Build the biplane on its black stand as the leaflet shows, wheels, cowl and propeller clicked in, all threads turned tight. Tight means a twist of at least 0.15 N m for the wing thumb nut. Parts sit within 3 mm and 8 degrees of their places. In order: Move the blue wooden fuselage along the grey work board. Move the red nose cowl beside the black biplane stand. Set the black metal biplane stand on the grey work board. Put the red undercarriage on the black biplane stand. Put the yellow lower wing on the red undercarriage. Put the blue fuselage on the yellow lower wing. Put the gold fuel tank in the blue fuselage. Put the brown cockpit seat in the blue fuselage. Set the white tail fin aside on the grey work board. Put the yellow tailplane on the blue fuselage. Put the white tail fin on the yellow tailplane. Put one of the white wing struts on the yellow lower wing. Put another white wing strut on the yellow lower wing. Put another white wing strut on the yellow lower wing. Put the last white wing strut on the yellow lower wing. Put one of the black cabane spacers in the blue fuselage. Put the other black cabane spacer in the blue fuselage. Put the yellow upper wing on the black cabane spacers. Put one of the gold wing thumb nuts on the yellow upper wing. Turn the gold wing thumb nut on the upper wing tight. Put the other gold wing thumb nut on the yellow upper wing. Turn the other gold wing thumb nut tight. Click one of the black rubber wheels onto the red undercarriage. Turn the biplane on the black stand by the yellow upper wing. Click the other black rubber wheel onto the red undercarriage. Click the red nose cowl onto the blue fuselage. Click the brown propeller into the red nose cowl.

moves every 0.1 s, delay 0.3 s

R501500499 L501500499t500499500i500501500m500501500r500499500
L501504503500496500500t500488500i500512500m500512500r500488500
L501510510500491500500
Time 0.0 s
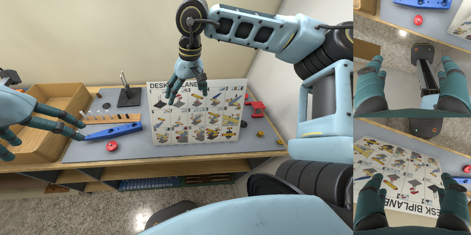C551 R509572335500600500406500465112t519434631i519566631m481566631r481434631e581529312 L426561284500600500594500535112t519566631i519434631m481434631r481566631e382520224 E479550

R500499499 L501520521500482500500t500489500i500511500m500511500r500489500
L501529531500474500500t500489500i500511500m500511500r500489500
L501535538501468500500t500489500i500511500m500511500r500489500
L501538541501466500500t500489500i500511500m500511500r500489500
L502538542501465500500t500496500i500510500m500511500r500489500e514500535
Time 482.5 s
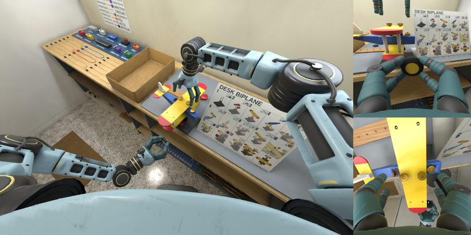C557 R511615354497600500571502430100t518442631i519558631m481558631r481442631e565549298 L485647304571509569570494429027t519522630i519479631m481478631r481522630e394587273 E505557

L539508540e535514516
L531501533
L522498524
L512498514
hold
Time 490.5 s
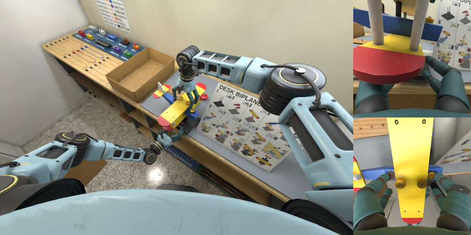C557 R511618353500600500575500434088t518448631i519552631m481552631r481448631e563551298 L500657331565507575575484436050t519531631i519465631m481470631r481531631e414597281 E505557

R498492448 L498475465509497500500e490502489
R497498453 L466470493513495500500e474488494
R497500464 L443468515516494500500e463477498
R496501474 L434468524517494500500e461472498
R498501485 L432468526517494501500e463470496
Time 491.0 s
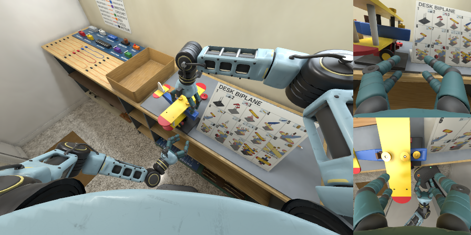C557 R509608334500600501575501434088t518448631i519552631m481552631r481448631e575542297 L503649310563501578578490438046t519531631i519469631m481470631r481531631e410600275 E505557

R500500492 L433467526517494501500e465469495
L436467526517496503500e467467494
L440467525517498505500e469466493
L451469522516502508500
L463473517513505510500
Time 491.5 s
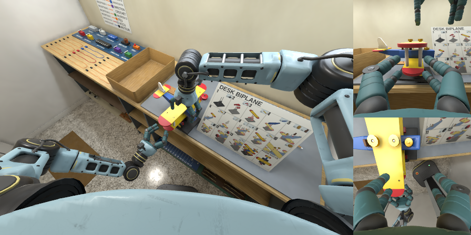C557 R509609327500600500575500434088t518448631i519552631m481552631r481448631e578541296 L475635320556483581583506444046t519531631i519469631m481470631r481531631e394587273 E505557

L472477514512507510500
L476479512512508510500
L477479512513508509500
L477479512514507508500
L478479512514507508500
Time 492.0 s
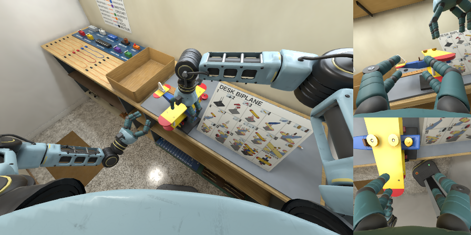C557 R509608327500600500575500434088t518448631i519552631m481552631r481448631e578541296 L458623329565475572576529441045t519531631i519469631m481470631r481531631e384573269 E505557

L478480511514507507500
L479482506513506509500
L481484501512506512500
L484486493510506516500
L486489487507506520500
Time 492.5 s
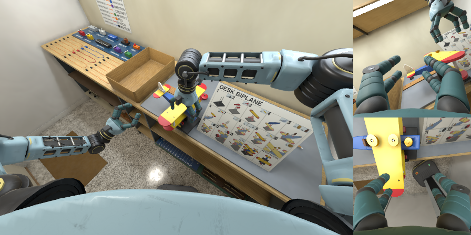C557 R509608327500600500575500434088t518448631i519552631m481552631r481448631e578541296 L448614333576471558564549442045t519531631i519469631m481470631r481531631e380567267 E505557

L488492483505507521500
L489493482505508522500
L489493482505510521500
L489493482506511521500
L489493482506512519500
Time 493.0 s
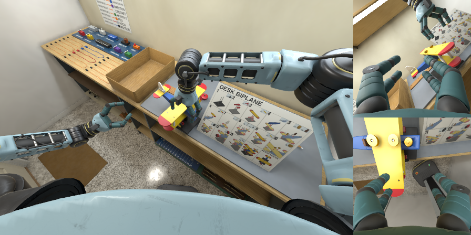C557 R509608327500600500575500434088t518448631i519552631m481552631r481448631e578541296 L441610329587488548541571443045t519531631i519469631m481470631r481531631e375558257 E505557

L490493481506514518500
L490493482506515517500
L491494483506516516500
L493495486506517517500
L495495491506517520500
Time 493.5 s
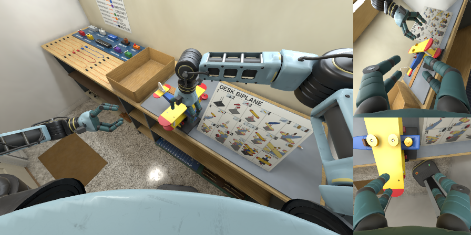C557 R509608327500600500575500434088t518448631i519552631m481552631r481448631e578541296 L436608321595511531507584446045t519531631i519469631m481470631r481531631e373551247 E505557

L498497497505516523500
L501497502504515526500
L503498506503515527500
L504498508503516527500
L504499508502517526500
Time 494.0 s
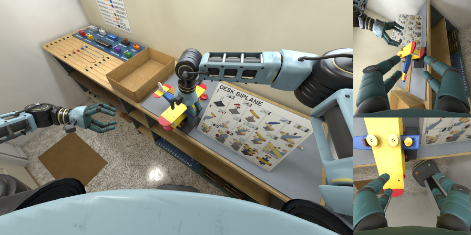C557 R509608327500600500575500434088t518448631i519552631m481552631r481448631e578541296 L434607317591539509468584456045t519531631i519469631m481470631r481531631e373549245 E505557

L504499508501518526500
L506499509501519525500
L510499509501520525500
L519497510504520524500e512501542
L528496510508521524500e515498544
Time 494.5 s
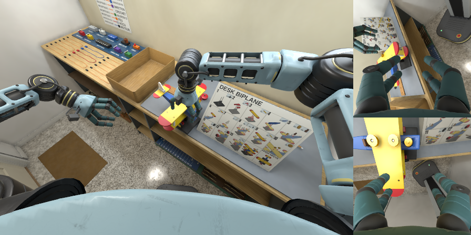C557 R509608327500600500575500434088t518448631i519552631m481552631r481448631e578541296 L435607320572569491432567470045t519531631i519469631m481470631r481531631e374550252 E505557

L538495511512522523500
L543495512514523522500
L543494514515523521500
L538494517515523520500
L527495520514521518500
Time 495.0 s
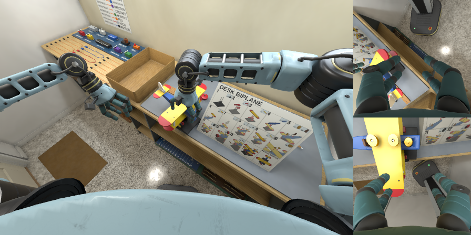C557 R509609327500600500575500434088t518448631i519552631m481552631r481448631e578541295 L446607325534592483407535506045t519531631i519469631m481470631r481530631e381551274 E505557

L516495522512518516500
L507497519510514512500
L503497515507510509500
L501498508505506505500
hold
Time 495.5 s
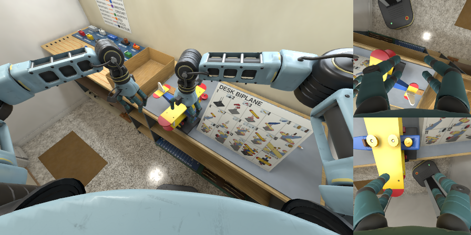C557 R509609327500600500575500434088t518448631i519552631m481552631r481448631e578541295 L456605335504600496408506539045t519531631i519469631m481470631r481530631e393548290 E505557

hold
hold
hold
hold
hold
R502500499 L501500499
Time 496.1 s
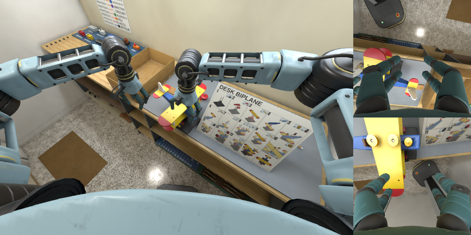C557 R509609327500600500575500434088t518448631i519552631m481552631r481448631e578541295 L456605337500600500410500544045t519531631i519469631m481470631r481530631e395548291 E505557

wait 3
B500499499
B504495490
B510487473
B516478456
B520472444
B522469439
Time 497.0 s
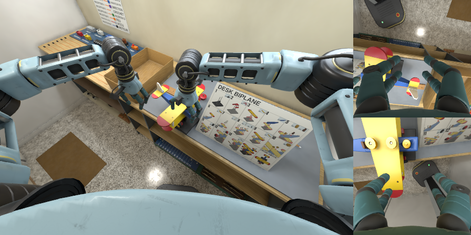C557 R510608327501600500575500434088t518448631i519552631m481552631r481448631e581542297 L457605338501600500410501544045t519531631i519469631m481470631r481530631e398548293 E505557

L503499498 B521471442
B517476453
B511484468
B504493486
hold
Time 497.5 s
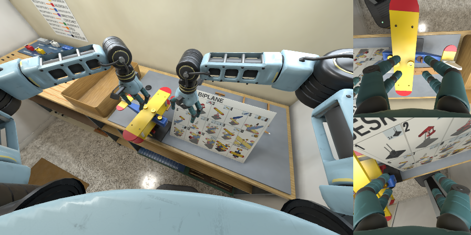C558 R508609326499600500575500434088t518448631i519552631m481552631r481448631e576541293 L456605336499600499410500544045t519531631i519469631m481470631r481530631e393548289 E505557

hold
hold
hold
hold
hold
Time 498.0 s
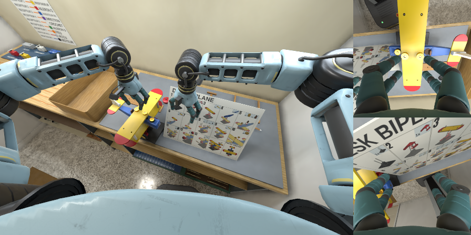C557 R509608327500600500575500434088t518448631i519552631m481552631r481448631e579541296 L457605337500600500410500544045t519531631i519469631m481470631r481530631e396548292 E505557

L501499498500500500500
hold
hold
hold
hold
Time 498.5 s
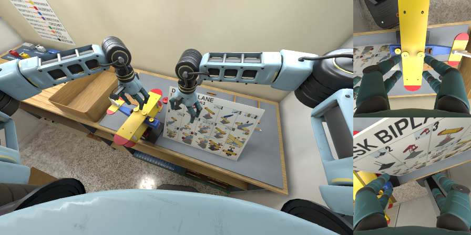C557 R509609327500600500575500434088t518448631i519552631m481552631r481448631e578541295 L456605337500600500410500543045t519531631i519469631m481470631r481530631e395548291 E505557

hold
L501507498t500512501i500488500m500488500r500512500
L500515497t500523501i500477500m500476500r500524500
L500523497t500521500
L500527498i500486499r500514499
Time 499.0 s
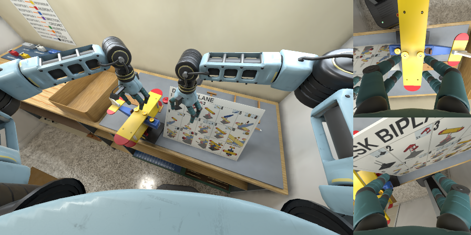C557 R509609327500600500575500434088t518448631i519552631m481552631r481448631e578541295 L457606337500600500410500543050t519533631i519467632m481468631r481532631e395548291 E505557

L501524499501500500500
L501518498
L501509498
hold
L501500499
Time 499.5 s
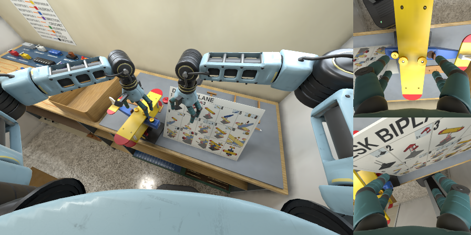C557 R509609327500600500575500434088t518448631i519552631m481552631r481448631e578541295 L457616337500600500410500544091t519554631i519447631m481446631r481554631e396552291 E505557

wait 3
L500508499
L499517500
L499521499
L499518499500501500500
L500511499
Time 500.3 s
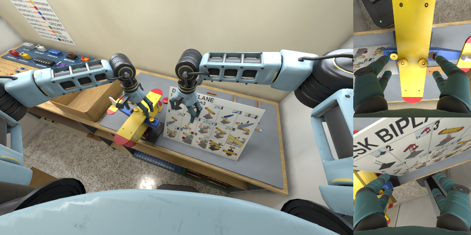C557 R509609327500600500575500434088t518448631i519552631m481552631r481448631e578541295 L456619337500600500410500544092t519554631i519446631m481446631r481554631e396553292 E505557

hold
hold
hold
Lt500494500i500506500m500505500r500493500
Lt500488500i500512500m500511500r500487500
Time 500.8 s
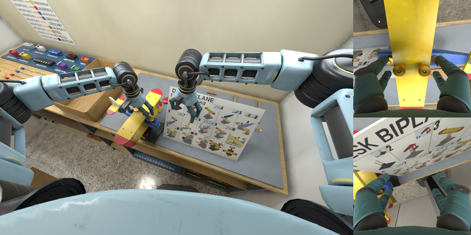C557 R509609327500600500575500434088t518448631i519552631m481552631r481448631e578541295 L456625337500600500410500544092t519554631i519446631m481446631r481554631e396555292 E505557

Lt500488500i500512500m500511500r500487500
Lt500488500i500512500m500511500r500488500
Lt500490500i500500499m500511500r500495500
Lt500494500i500511500r500489500
Lt500479497i500535494m500533494r500466494
Lt500465491i500554482m500553482r500448481
